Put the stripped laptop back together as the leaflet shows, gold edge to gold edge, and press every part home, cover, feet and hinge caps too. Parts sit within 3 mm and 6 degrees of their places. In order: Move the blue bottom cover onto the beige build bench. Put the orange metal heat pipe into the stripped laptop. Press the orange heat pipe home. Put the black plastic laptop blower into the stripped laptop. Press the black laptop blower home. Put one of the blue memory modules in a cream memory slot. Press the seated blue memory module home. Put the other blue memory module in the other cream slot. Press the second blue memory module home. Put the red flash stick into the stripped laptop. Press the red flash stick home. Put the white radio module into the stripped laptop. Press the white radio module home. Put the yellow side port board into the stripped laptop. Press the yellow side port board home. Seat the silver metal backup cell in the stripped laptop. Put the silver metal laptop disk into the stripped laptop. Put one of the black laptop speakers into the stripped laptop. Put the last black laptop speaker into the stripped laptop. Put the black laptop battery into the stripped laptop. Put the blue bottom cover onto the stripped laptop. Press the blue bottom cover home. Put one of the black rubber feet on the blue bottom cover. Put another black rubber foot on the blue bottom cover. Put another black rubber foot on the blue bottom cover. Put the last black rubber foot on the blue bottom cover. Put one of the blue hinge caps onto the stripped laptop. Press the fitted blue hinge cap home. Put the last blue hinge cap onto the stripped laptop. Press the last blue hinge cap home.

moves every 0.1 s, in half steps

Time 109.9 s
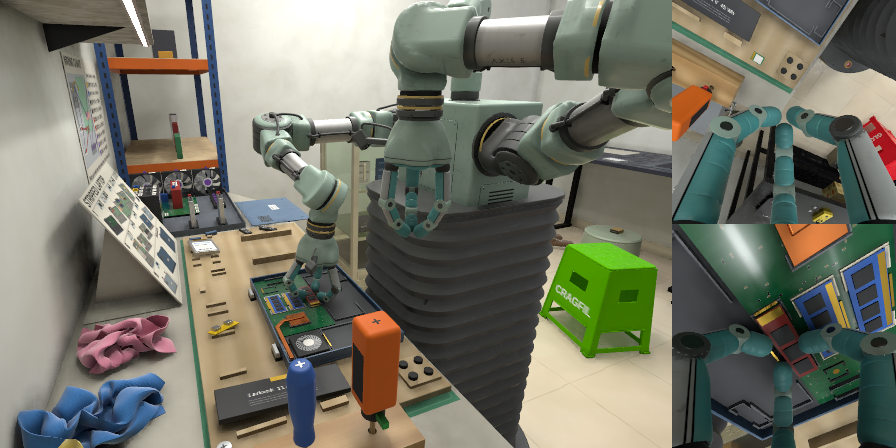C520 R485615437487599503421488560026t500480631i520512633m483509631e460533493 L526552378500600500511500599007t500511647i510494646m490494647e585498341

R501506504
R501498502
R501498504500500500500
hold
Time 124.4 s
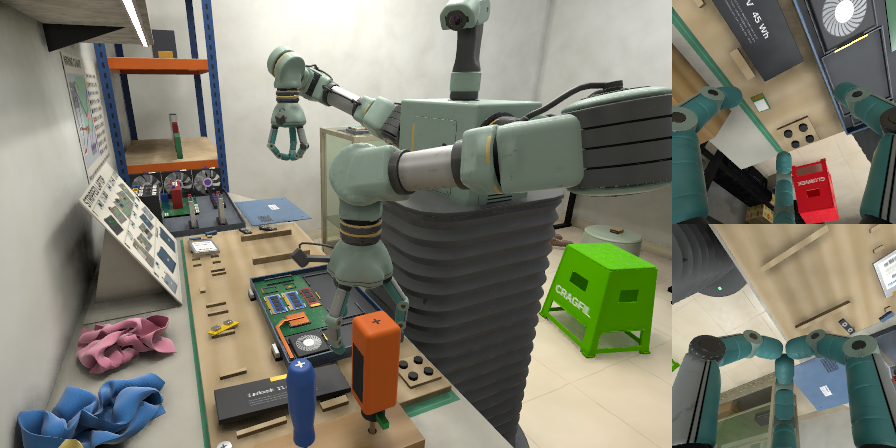C520 R468553511500600500420500560005t500490633i509505633m491506633e479503580 L507594375500600500458500591089t500557647i543476647m456474647e565518339

L508504494500490500500t500492500i490506494m510506497
L509504492500490500500t500492500i490506490m510506492
L509504492500490500500t500492500i489506488m510506489
L507504490500490500500t500489495i490506492m510506489
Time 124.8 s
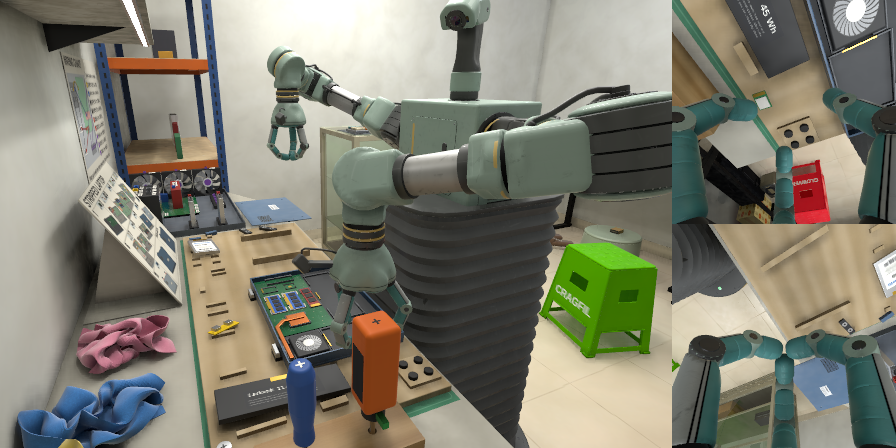C520 R468553511500600500420500560005t500490633i509505633m491506633e479503580 L508595373500600500453500588061t500547647i528484635m469483638e567519338

L507506490500488500500t500488491i491505496m510505493
L509506490500488500500t500488488i492505498m509505496
L509506490500488500500t500488491i489506499m509505499
L510506488500488500500t500491495i489506500m511506500
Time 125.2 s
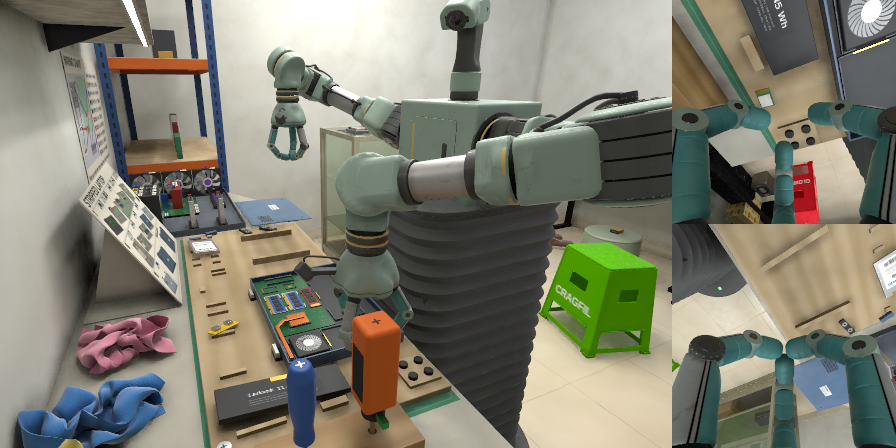C520 R468553511500600500420500560005t500490633i509505633m491506633e479503580 L509596372500600500448500585036t500532635i519489633m479488633e568520337

L510506488499488502500t500494498i490506500m510506500
L510506488499486502500t500495500i495503500m506504500
L509506490500486500500t500496500i497502500m505503500
L509506490500488500500t500495500i498501500
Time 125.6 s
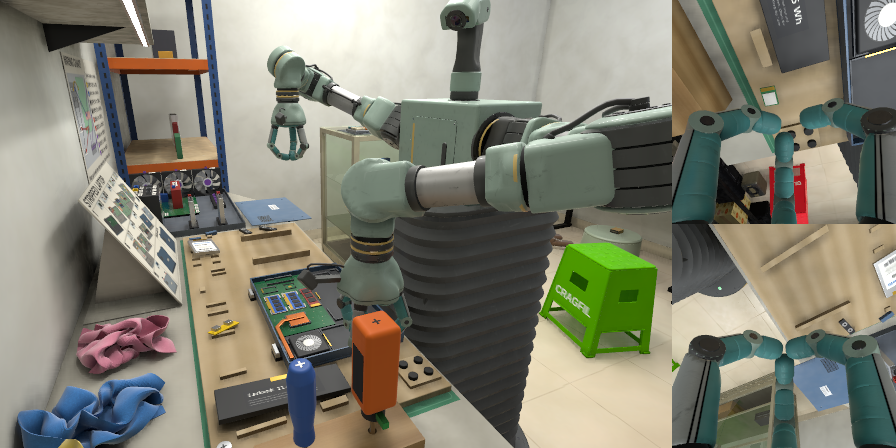C520 R468553511500600500420500560005t500490633i509505633m491506633e479503580 L511597370500600500441500581017t500524633i510494633m488493633e571521337

L507506490500488500500t500488500
L507504490500490500500t500496498i496502497m504502497
L507504490500490500500t500491494i488507490m513507490
L509504492500490500500t500495500i501499500m500500501
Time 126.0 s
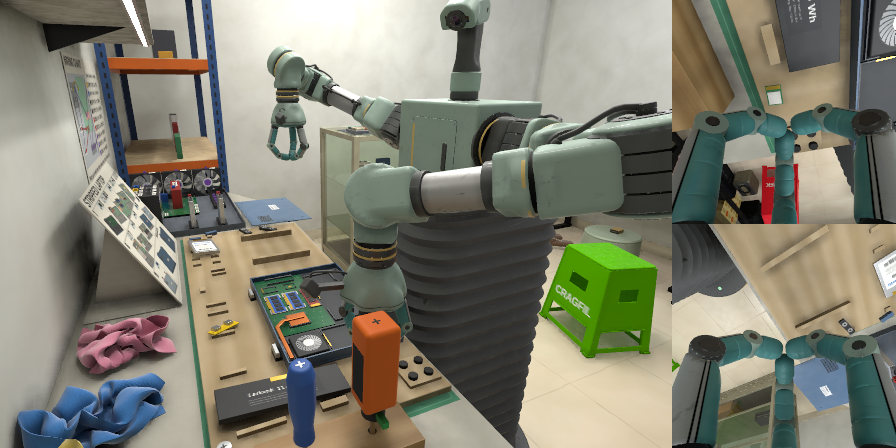C520 R468553511500600500420500560005t500490633i509505633m491506633e479503580 L512599368500600500435500576001t500513630i506499630m494498630e572522336

L509504492500490500500t500497502m498498502
L506502493500490500500t500498503i503496503
L506502493500492500500t500496497i493503496m506503495
L506502493500492500500t500499500i500500501m499500500
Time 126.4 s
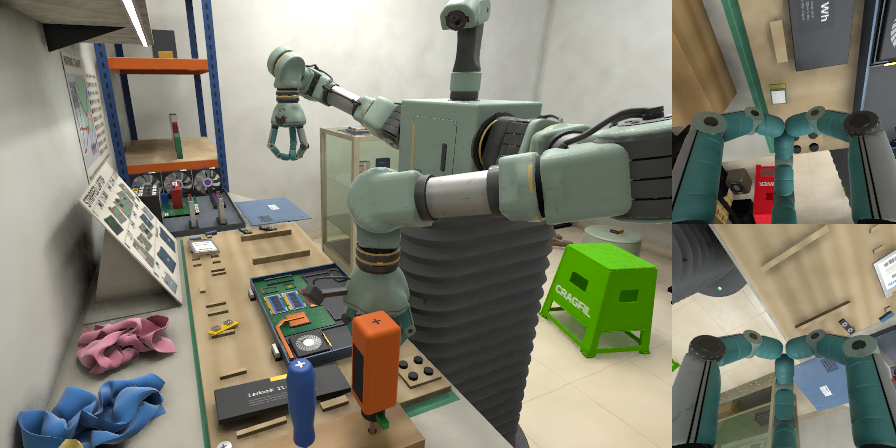C520 R468553511500600500420500560005t500490633i509505633m491506633e479503580 L513600366500600500431500573001t500510631i507496631m493497631e574523336

L506502493i502499501
L506502495498494499500
L505502497498494499500
L505502497
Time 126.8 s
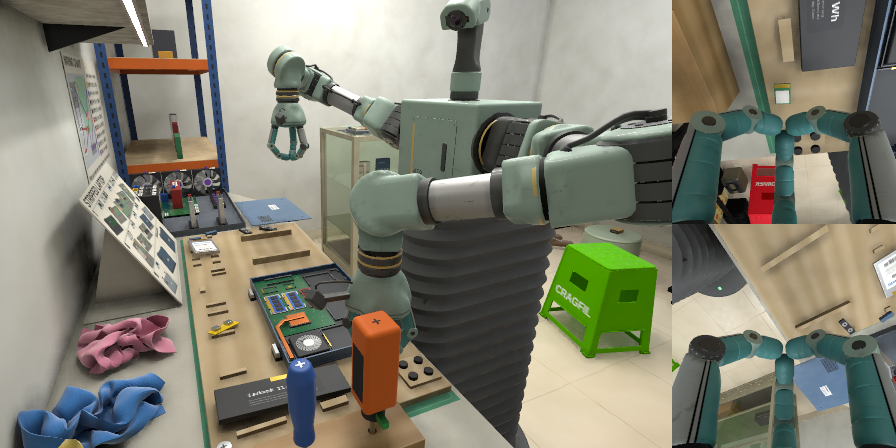C520 R468553511500600500420500560005t500490633i509505633m491506633e479503580 L513601365500600500429500570005t500510632i509495633m491495632e575524336

L505500497500496500500
L505500497
L503500497499496502500
hold
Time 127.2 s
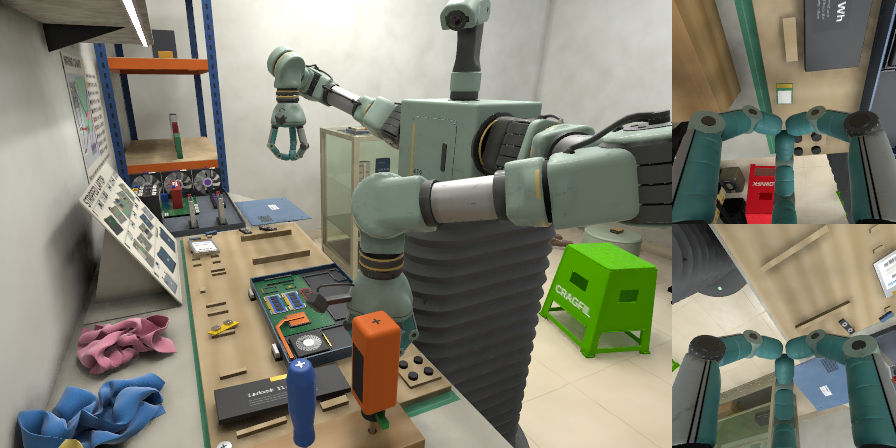C520 R468553511500600500420500560005t500490633i509505633m491506633e479503580 L514601364500600500427500569005t500511632i509495633m491495632e575524336

L502498501
L501496502500500500500
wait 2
L502522501
L504548501
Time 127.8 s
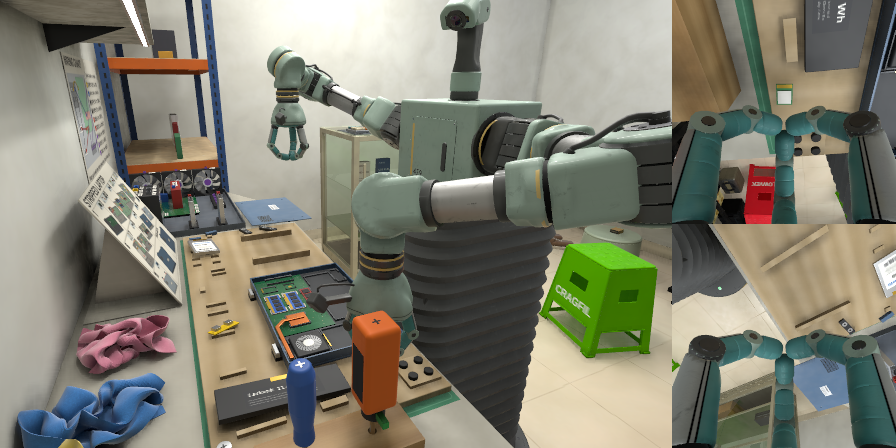C520 R468553511500600500420500560005t500490633i509505633m491506633e479503580 L514601365500600500427500568005t500511632i509495633m491495632e575524336

L504572501
L503580503502500501500
L503568503
L503548503
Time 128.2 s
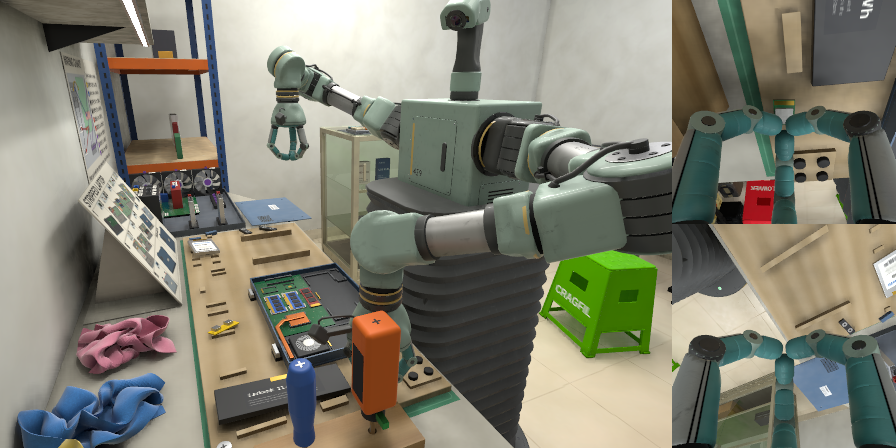C520 R468553511500600500420500560005t500490633i509505633m491506633e479503580 L514615365500600500427500568005t500511632i509495633m491495632e573531336

L503528503e484508504
L503516505e484502504
L501506511e484500504
L503506520
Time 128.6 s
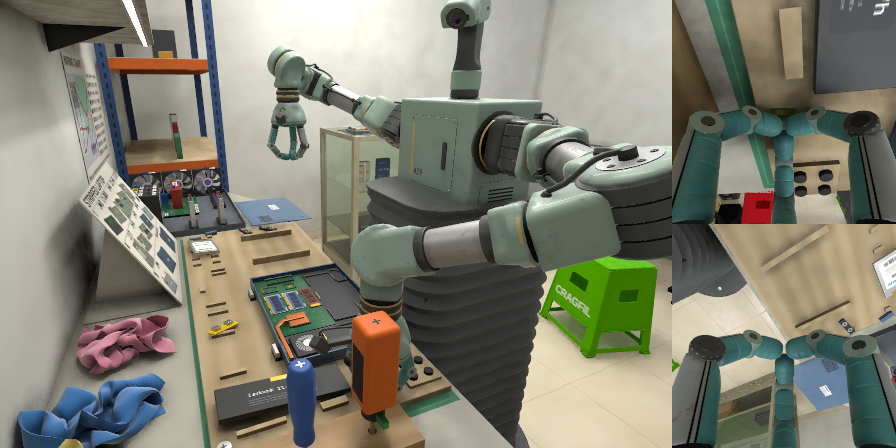C520 R468553511500600500420500560005t500490633i509505633m491506633e478503580 L514618365500600500427499568004t500510632i509495632m491495632e572531336

L501506525
L502504528t500501502i501500502m499499502
L502504528
L505502526
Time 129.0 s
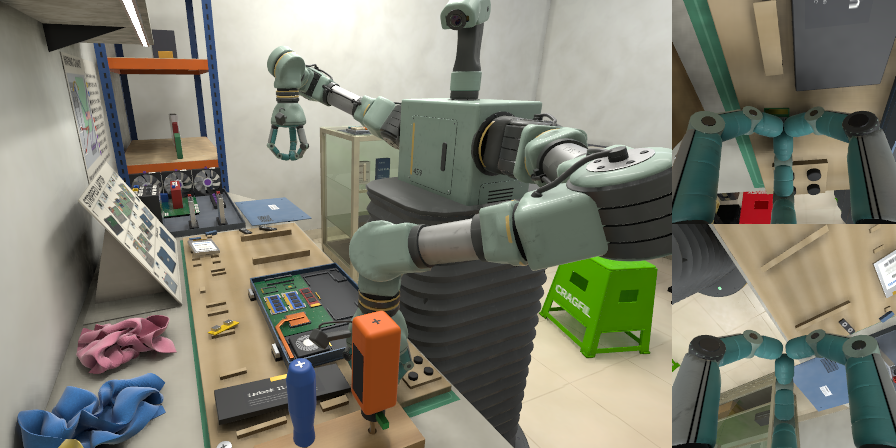C520 R468553511500600500420500560005t500490633i509505633m491506633e478503580 L514618369499600500427499568003t500509632i508495631m493495631e570532336

L505494518i501500503m497500503
L505482512t500502502
L503454503t500501500
L502428499t500500499m499500500
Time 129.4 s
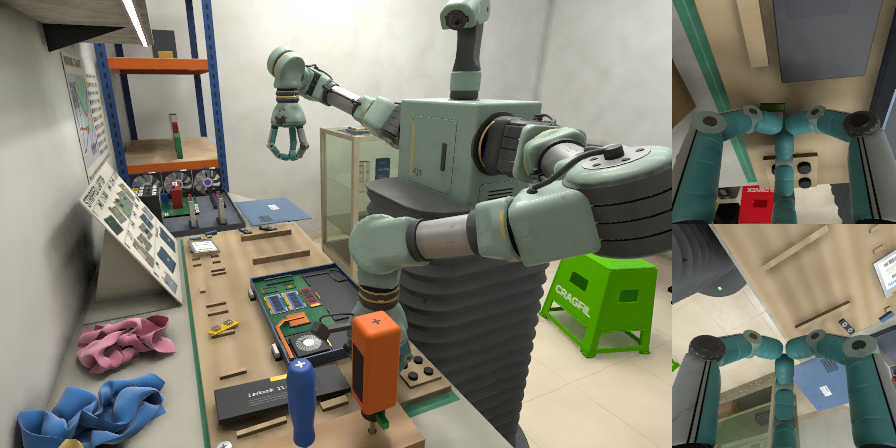C520 R468553511500600500420500560005t500490633i509505633m491506633e479503580 L514616372500600500427500568006t500511633i509495634m490495634e569531336

L502420499i500500499m501500499
L502430499
L502454501
Li500500499
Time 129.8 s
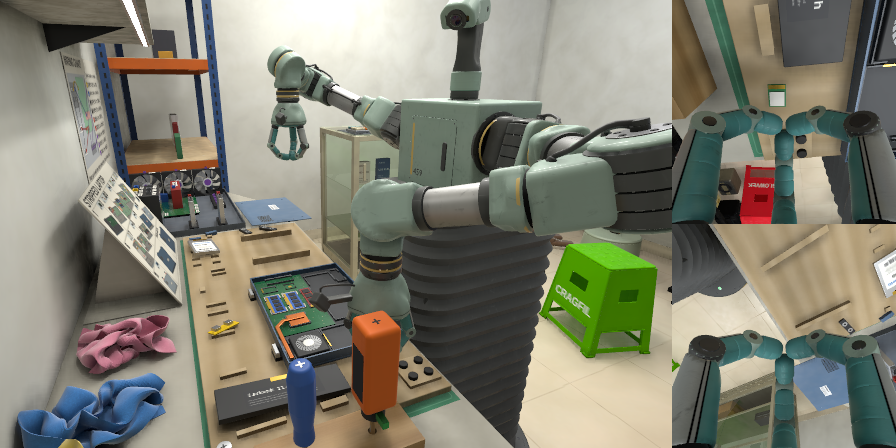C520 R468553512500600500420500560005t500490633i509505633m491506633e479503580 L514604371499600500427499568005t500511632i509495633m491495633e572525336

hold
hold
hold
L502498492498500499500t500504500i504498500m496498499
L502498486t500513500i511493500m489494499
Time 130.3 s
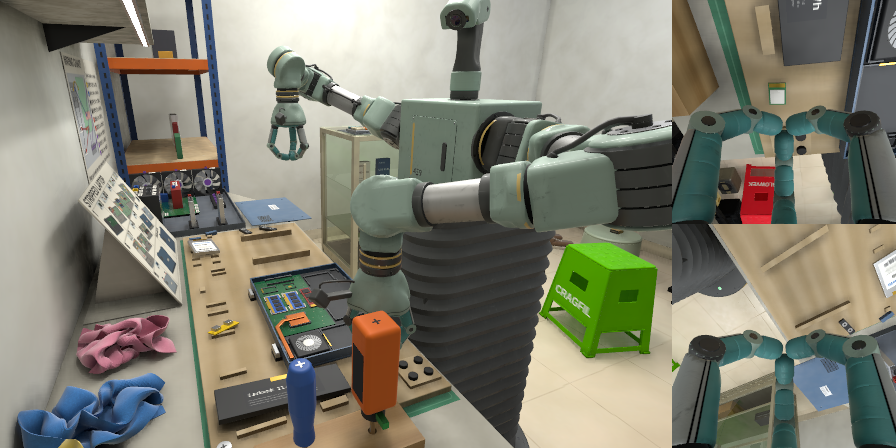C520 R468553511500600500420500560005t500490633i509505633m491506633e479503580 L514603371500600500427500568007t500512632i510495632m490494633e572525336

L502498486t500513501i511493500m489493500
Lt500508500
hold
hold
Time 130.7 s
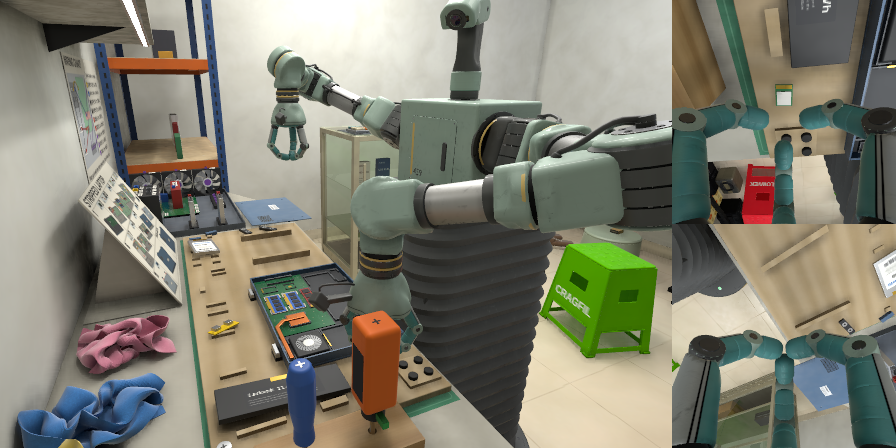C520 R468553511500600500420500560005t500490633i509505633m491506633e479503580 L514603369500600500427500568032t500524633i521488632m479488633e573525336

L502496501
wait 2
L502522501
L502546501
L502568501501500498500
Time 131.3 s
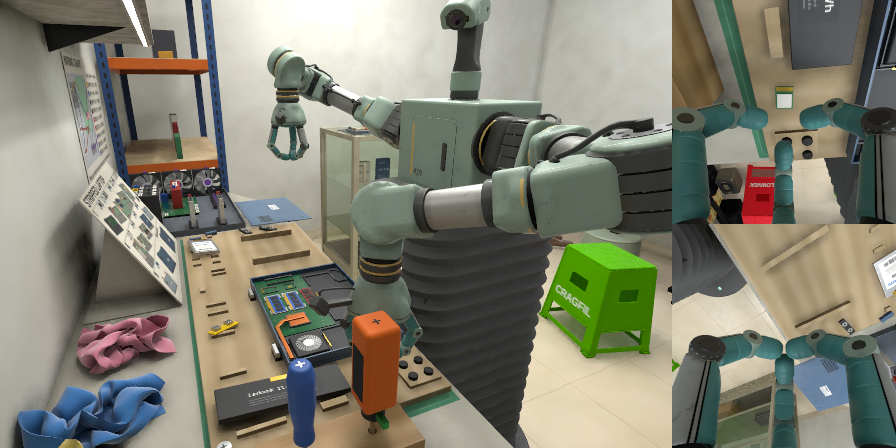C520 R468553511500600500420500560005t500490633i509505633m491506633e479503580 L514606369500600500427500568032t500524633i521488632m479488633e572526336

L500572500
L502562501
L502544501
L502524501
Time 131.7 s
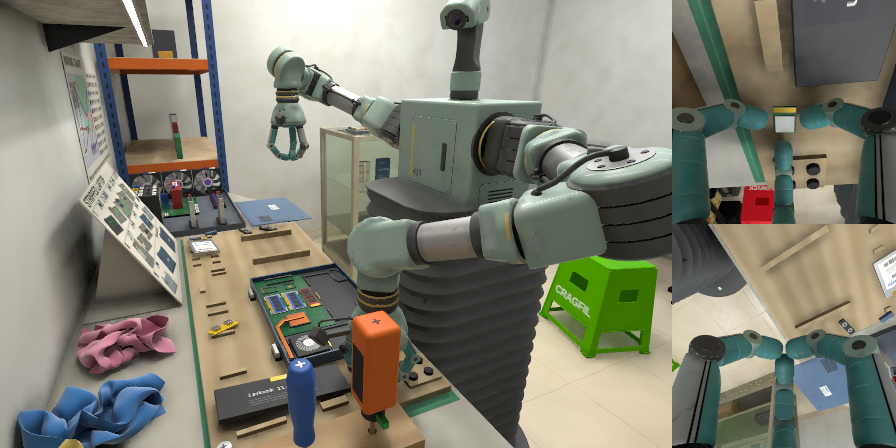C520 R468553511500600500420500560005t500490633i509505633m491506633e479503580 L514617369501600500427501568032t500524633i521488632m479488633e570532336

hold
hold
hold
hold
Lt500491500i493504500m507505500
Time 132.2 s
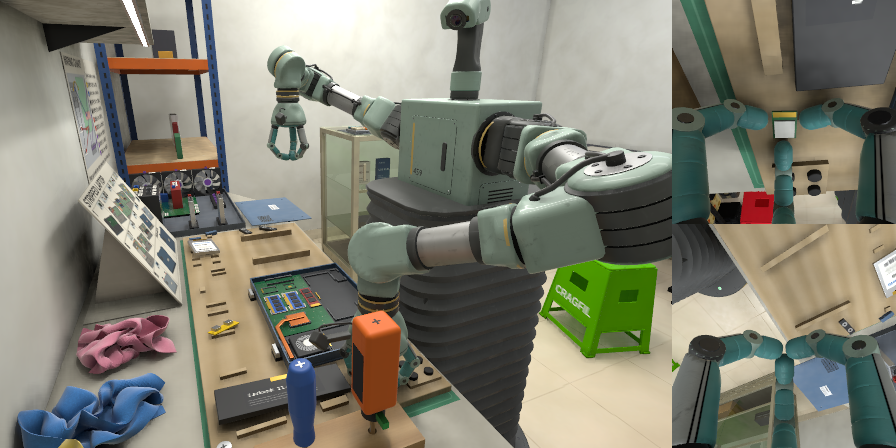C520 R468553511500600500420500560005t500490633i509505633m491506633e479503580 L514619369501600500427500568032t500524632i521488632m479488632e570533336

Lt500488500i490506500m510506500
Lt500489500i490506500m510506500
Lt500501498i499502498m501501498
Lt500500496i496504495m503502495
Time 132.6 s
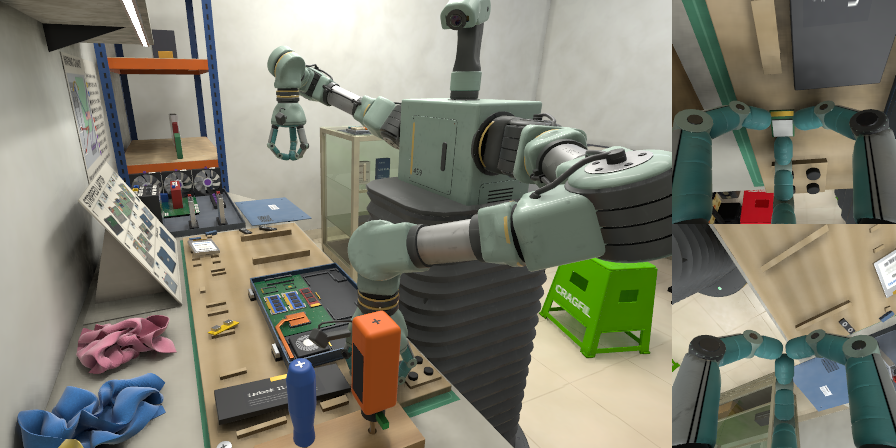C520 R468553512500600500420500560005t500490633i509505633m491506633e479503580 L514618369500600500427500568023t500519635i518489635m484490635e570532336

hold
Li497503497m501501498
hold
hold
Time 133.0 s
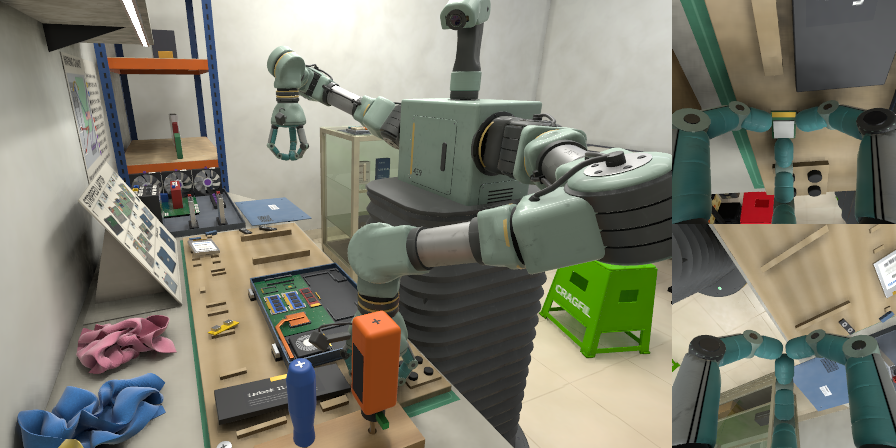C520 R468553511500600500420500560005t500490633i509505633m491506633e479503580 L514619369501600500427500568024t500520632i517489632m484491631e570533336

L504474501
L501448502
L495416511
L484406525500498500500
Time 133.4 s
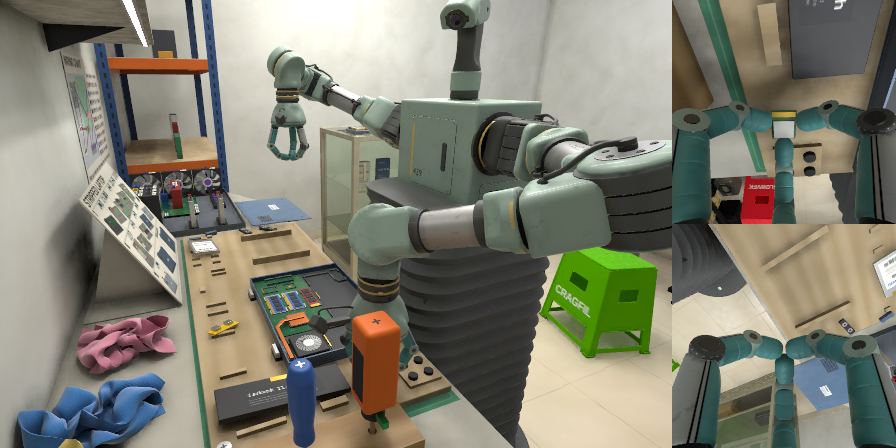C520 R468553511500600500420500560005t500490633i509505633m491506633e479503580 L513610370500600500427500568024t500520632i517489632m484491631e571529336

L463424554
L445454582500496500500
L428480604
L422492610500496500500
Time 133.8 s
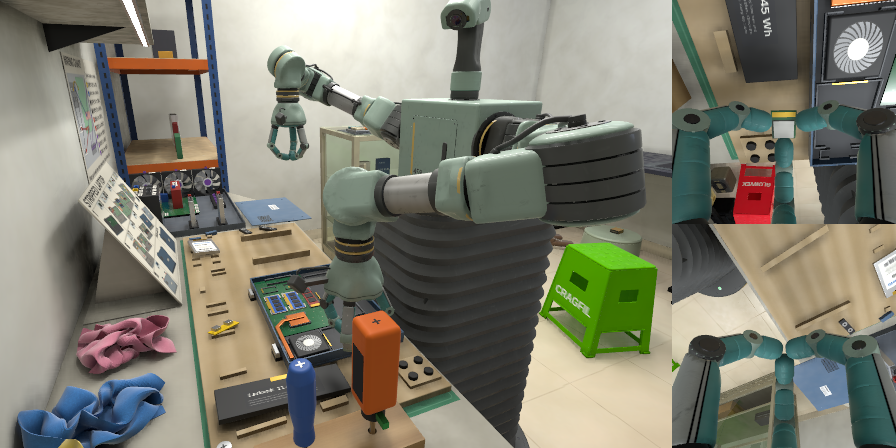C520 R468553511500600500420500560005t500490633i509505633m491506633e479503580 L504602383500600500426500567024t500520632i517489632m484491631e559525339

L421496612500496500500
L423498613i498504498m501501500e374502567
L423498613501496502500
L423498613501496502500
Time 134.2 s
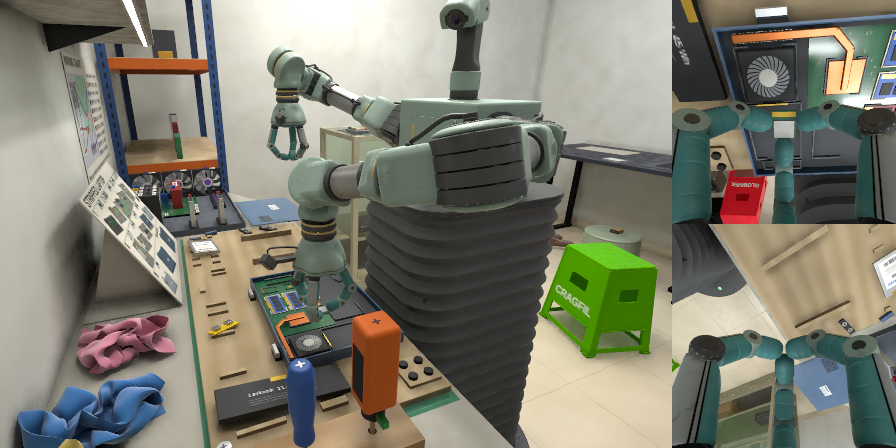C520 R468553511500600500420500560005t500490633i509505633m491506633e479503580 L491602400501600500424501565024t500521632i517490632m484491632e537525350

L423498613502494501500
L423496613
L424498611500496500500
L424498611499496502500
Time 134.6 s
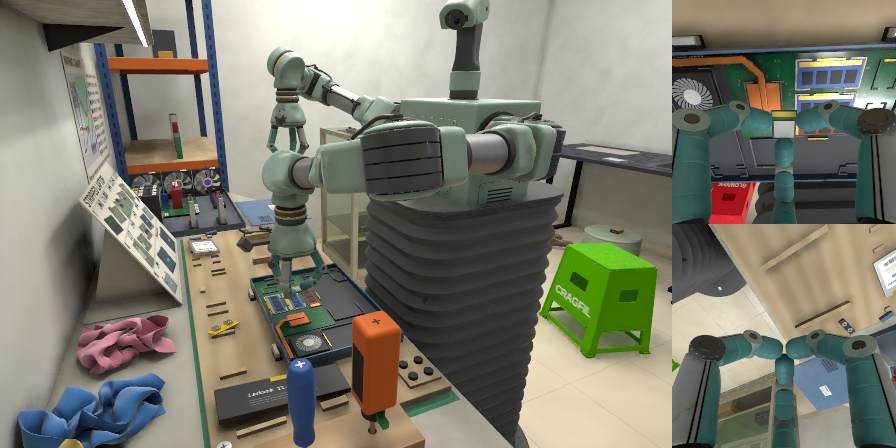C520 R467553512500600500420500560005t500490633i509505633m491506633e479503580 L476602422501600500422501563024t500521632i518490632m484491632e520527366

L424498611499494502500
L425500607
L435516593501496502500
L449534575
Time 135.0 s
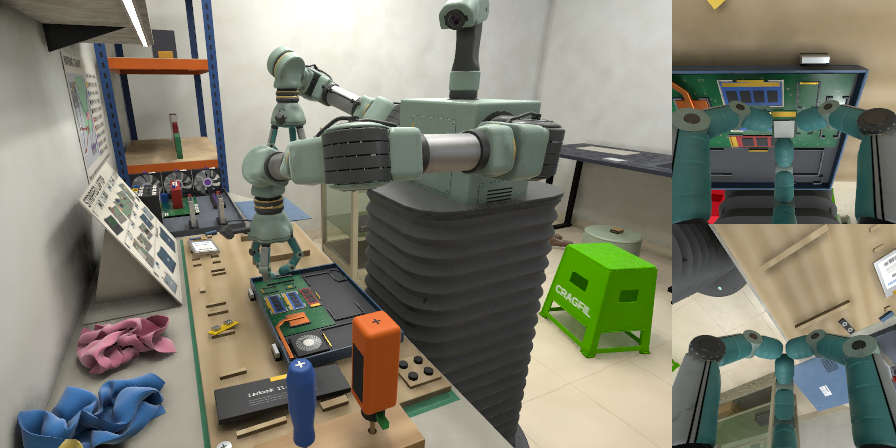C520 R468553512500600500420500560005t500490633i509505633m491506633e479503580 L465603438501600500421501561024t500521632i518490632m484491632e507529384

L470550545
L486552521t500497498m499501500
L499538504
hold
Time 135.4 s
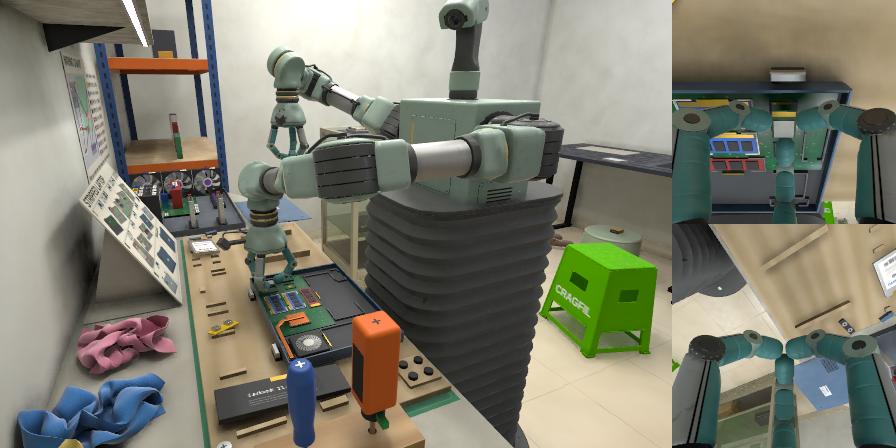C520 R468553512500600500420500560005t500490633i509505633m491506633e478503580 L460612444501600500420500561024t500521632i518490632m483492632e504535391

Li498503499m502500499
Lt500498499i499502499m501499499
Lm500499500
hold
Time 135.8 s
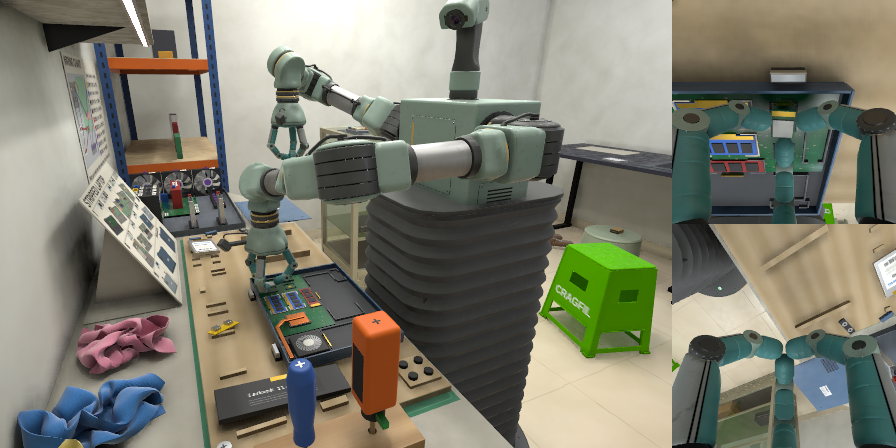C520 R468553512500600500420500560005t500490633i509505633m491506633e479503580 L460612444500600500421500561024t500520632i518490632m484491631e504535391

Lm501500500
hold
L503496497
hold
hold
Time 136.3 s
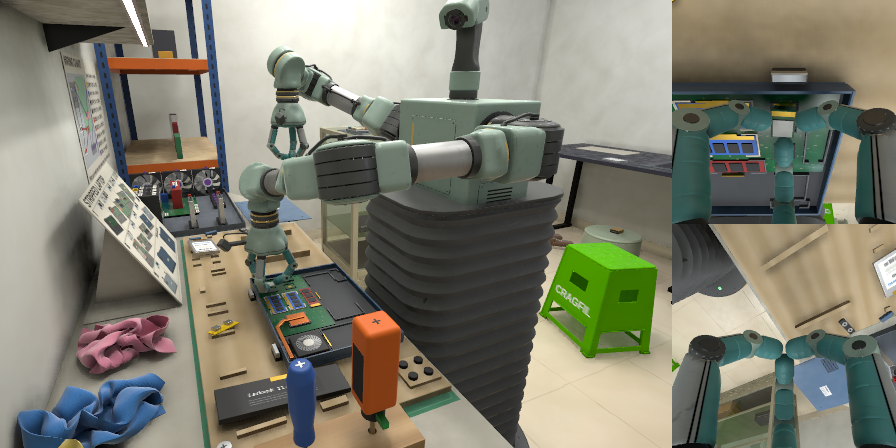C520 R468553512500600500420500560005t500490633i509505633m491506633e479503580 L460612444500600500420500561024t500520632i518490632m484491632e504535391

hold
L502498499
L504502501500496500500
L506506502499490502500
L505508504499490502500
L506508502499492502500
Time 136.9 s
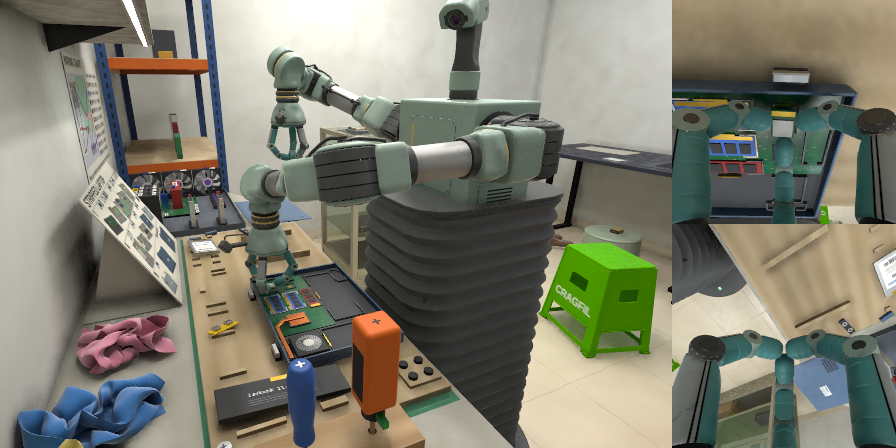C520 R468553512500600500420500560005t500490633i509505633m491506633e479503580 L461613444500600500419500558024t500520632i518490632m484491632e504536391

L504508501
L504508499
L502506499
L502504499
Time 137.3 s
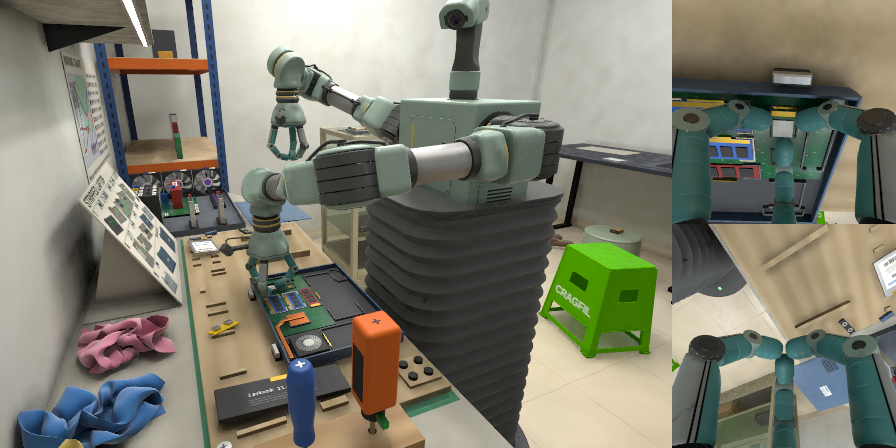C520 R468553512500600500420500560005t500490633i509505633m491506633e479503580 L461615444499600500417500556024t500520632i518490632m484491632e504537391

L502504499
L502506499
L502498499i497503499m501501499
hold
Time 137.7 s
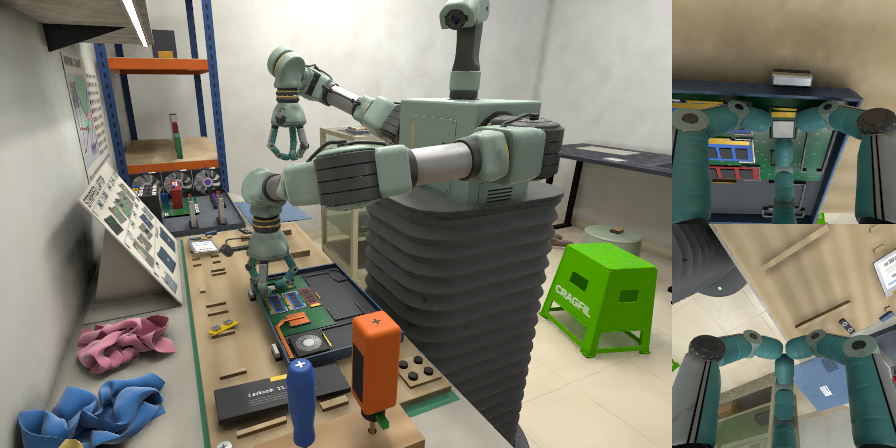C520 R468553512500600500420500560005t500490633i509505633m491506633e478503580 L461615444499600500417499556024t500520632i518489631m484491632e504538391

hold
hold
hold
hold
L502498501t500499499i498501499
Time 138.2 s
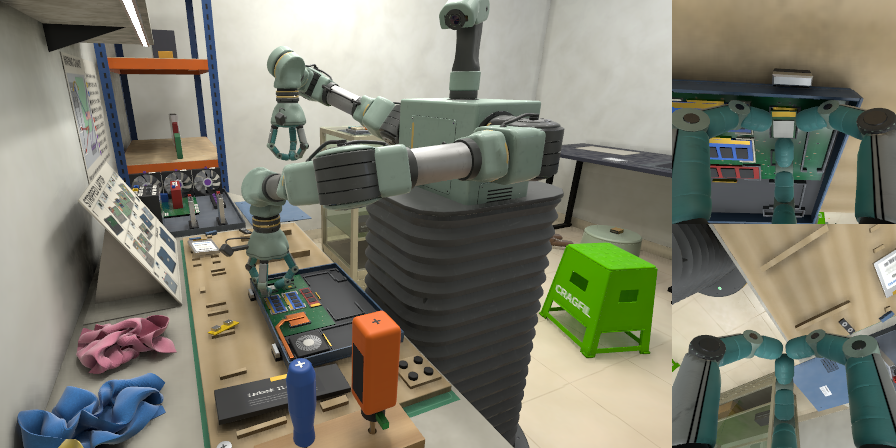C520 R468553512500600500420500560005t500490633i509505633m491506633e478503580 L461615444499600500417500556024t500520632i518490632m484491632e504537391

Lt500499500i499500500m501500500
Lt500501500i501499500m499499500
Lt500503500i503499500m498498500
Lt500504500i504498500m496498500
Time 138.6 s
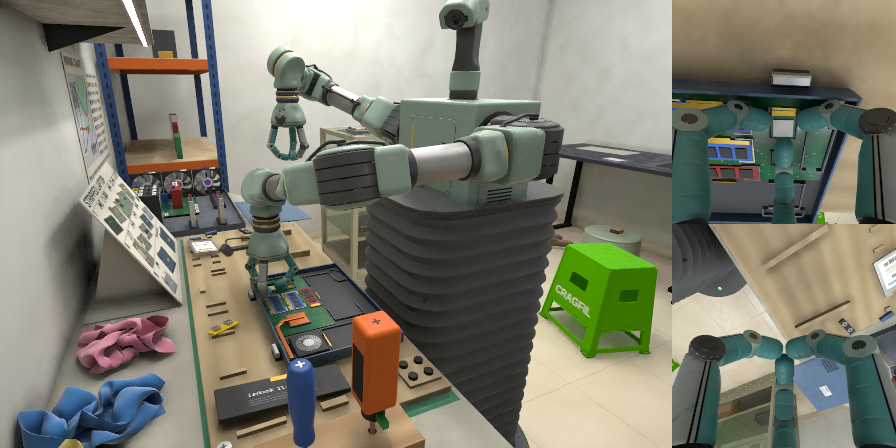C520 R468553512500600500420500560005t500490633i509505633m491506633e478503580 L461615444499600500417500556026t500521632i518489632m483490632e504537391

hold
Lt500503500
Lt500501500m498499500
L504496499m498499501
L504492499t500500501i500500501
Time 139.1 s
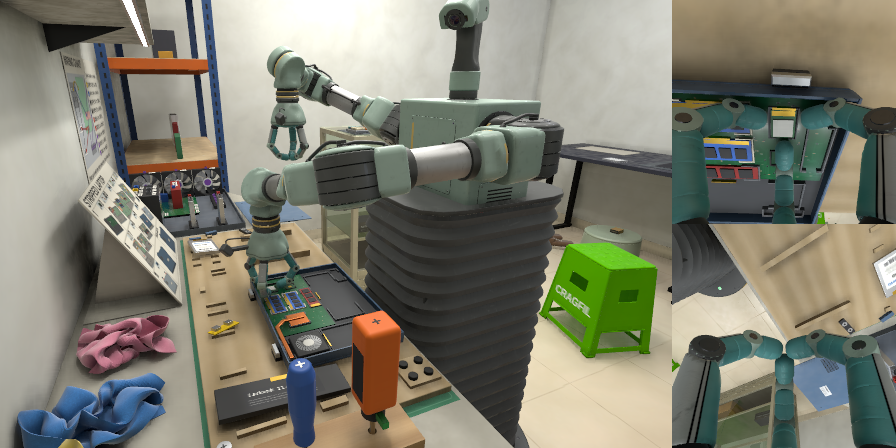C520 R468553512500600500420500560005t500490633i509505633m491506633e478503580 L461615444499600500417500556033t500525632i522487632m479488632e504538391

L502488499
L502482499
L502482499
L502486499
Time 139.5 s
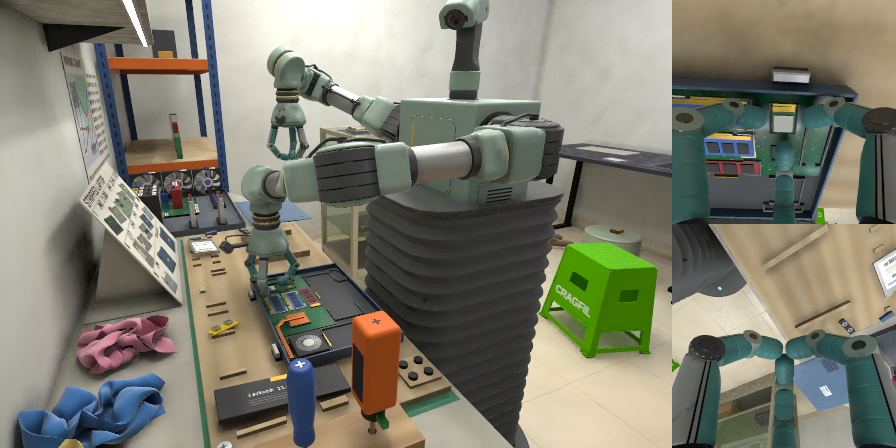C520 R468553512500600500420500560005t500490633i509505633m491506633e479503580 L461613444499600500417499556034t500525633i522487633m479488633e504536391

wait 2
L502496499
hold
Lt500493500i494504500m506503500
Lt500488500i489506500m510506500
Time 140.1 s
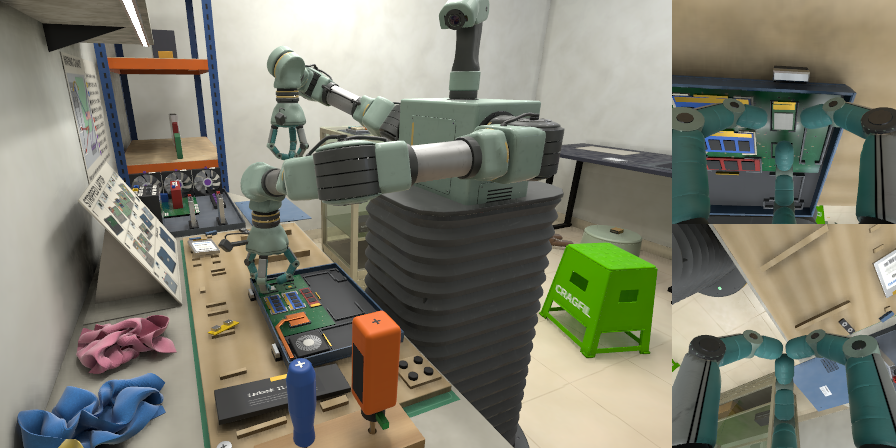C520 R468553512500600500420500560005t500490633i509505633m491506633e479503580 L461613444499600500417499556033t500525633i522488633m479488633e504536391

L502498499t500489500i489506500m511506500
Lt500501499i498501498m502501498
L501500498501500498500t500495496i490506493m510506493
Lt500497500i497502500m503501500
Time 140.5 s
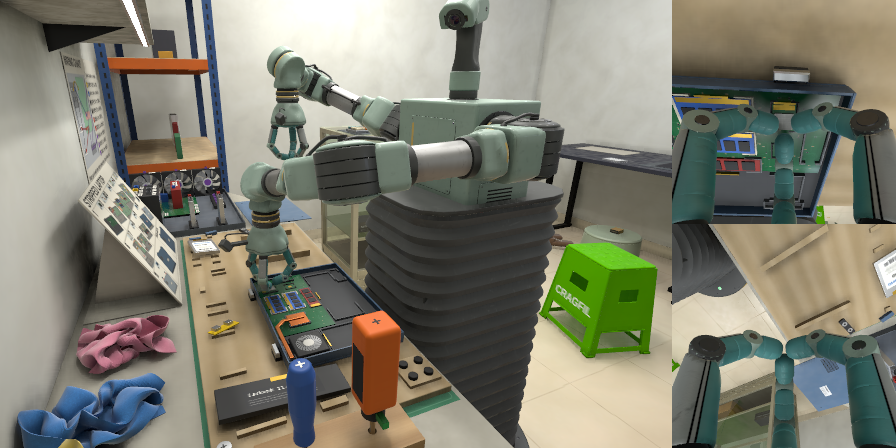C520 R468553512500600500420500560005t500490633i509505633m491506633e479503580 L461613444499600500417499556013t500516632i512493632m488493632e504536391

L502500499t500497501m502501502
L502500499t500501501i501499502m499499502
L502500499t500493495i491505493m509505493
L502502499t500499499i498501499m501501499
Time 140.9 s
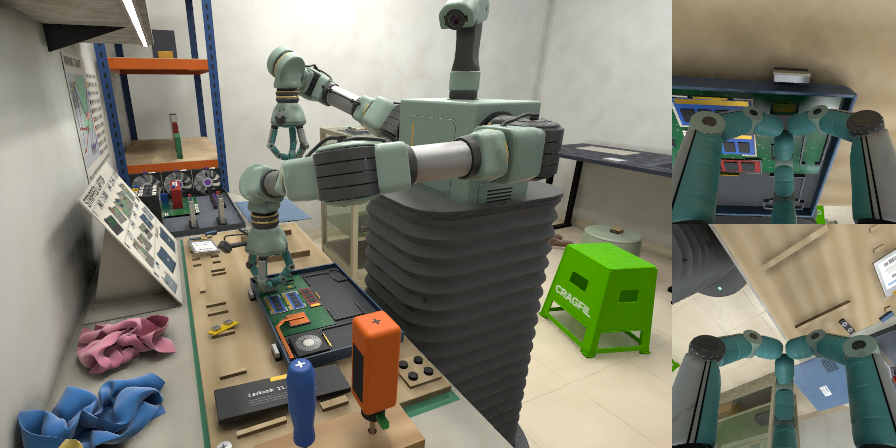C520 R468553512500600500420500560005t500490633i509505633m491506633e479503580 L460613444500600500417500556002t500511631i507496631m493496630e504536391

L502502499t500496498i494503496m506503496
L502504499t500501503i503498503m497498503
L502504499i503498502
L502504499
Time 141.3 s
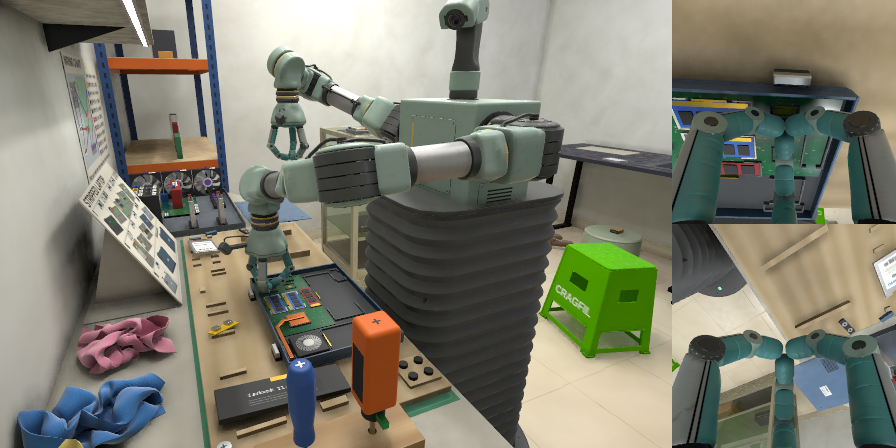C520 R468553512500600500420500560005t500490633i509505633m491506633e479503580 L460614444500600500417500556003t500510632i508496632m492496632e504537391

L502504499
L502504499
L502506499
L502506499
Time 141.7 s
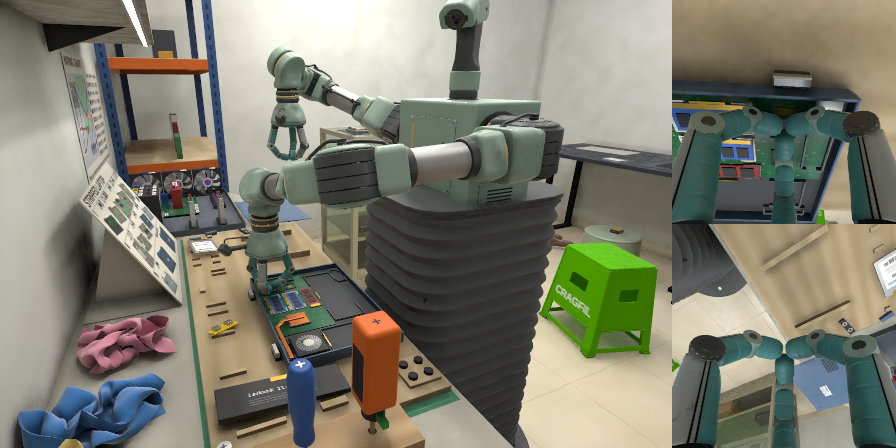C520 R468553512500600500420500560005t500490633i509505633m491506633e479503580 L460615444500600500417500556005t500510632i509495632m491495632e504537391

L502508499
L502498499i500500501
Lt500501501
hold
Lm500500501
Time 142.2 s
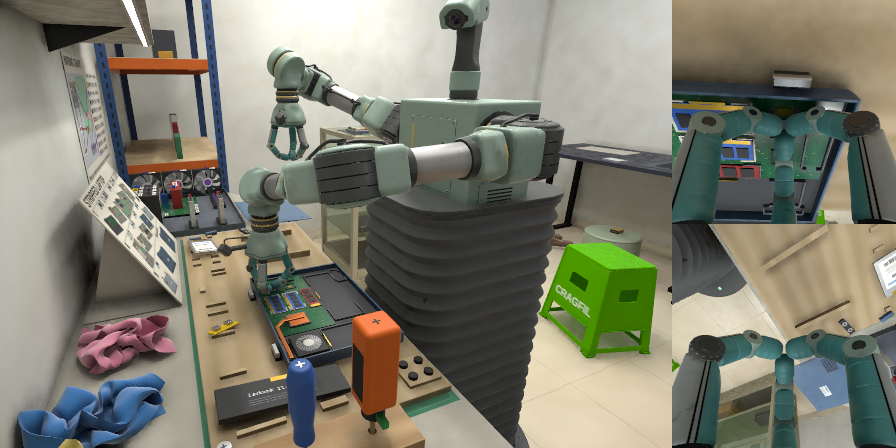C520 R467553512500600500420500560005t500490633i509505633m491506633e478503580 L460615444500600500417500556005t500510632i509495632m491495632e504537391

hold
Lt500501501
L504494499t500506501i505497501m495497501
L504472499t500513501i511494500m490494500
L502448494500496500500t500513500m489493500
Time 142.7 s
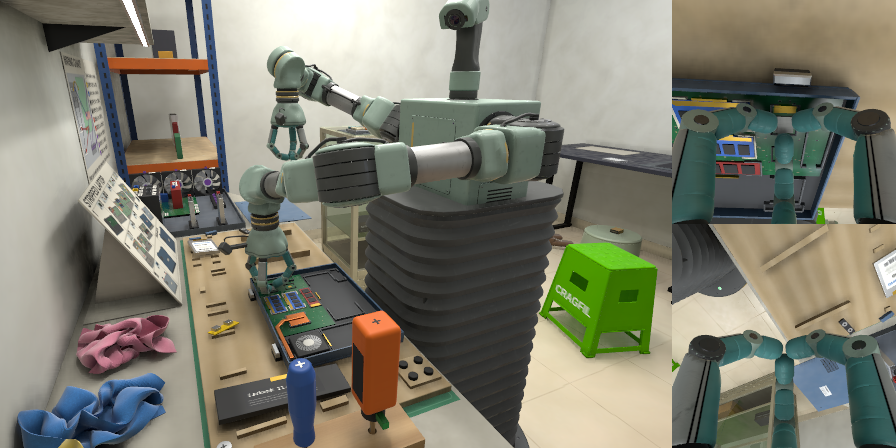C520 R467553512500600500420500560005t500490633i509505633m491506633e478503580 L460613444500600500417500556021t500519633i515491633m485491633e504536391

L491430481498484501500t500505500i505497500m495497500
L480430461494468500500t500499499i501500500m499500500
L469448443489444501500m501501500
L460470430485426502500
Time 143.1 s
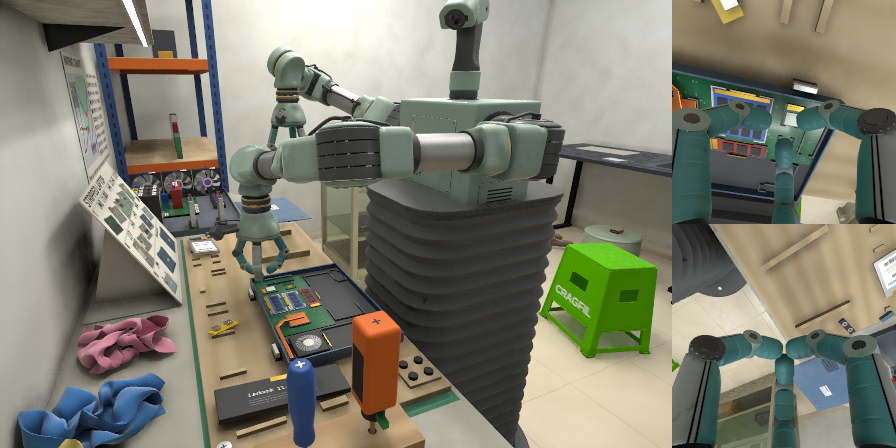C520 R468553512500600500420500560005t500490633i509505633m491506633e479503580 L457603439500600497409501542026t500521633i518490633m482490633e504529390

L457488425482416503500t500499500i499500500
L456496422482414503500
L457496425482414503500
L461496428482418503500
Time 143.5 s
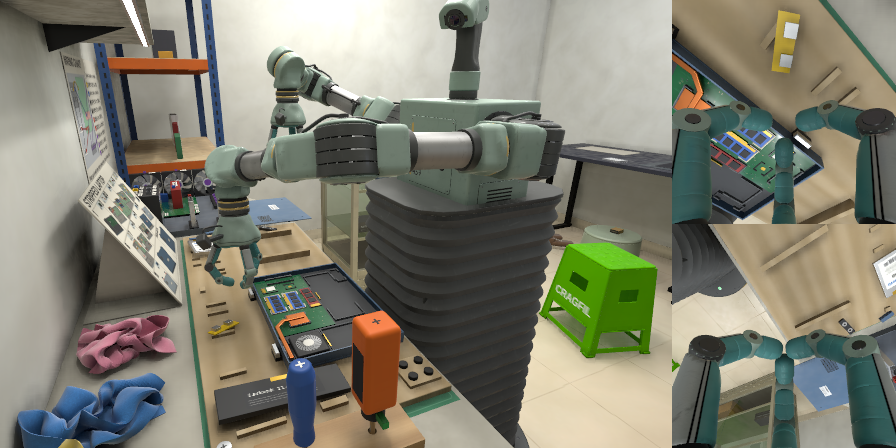C520 R467553512500600500420500560005t500490633i509505633m491506633e479503580 L449602425503599488400502492025t500520632i517490633m482490633e504528392

L467496440485432502500
L476496453489450501500
L489496474493472502500
hold
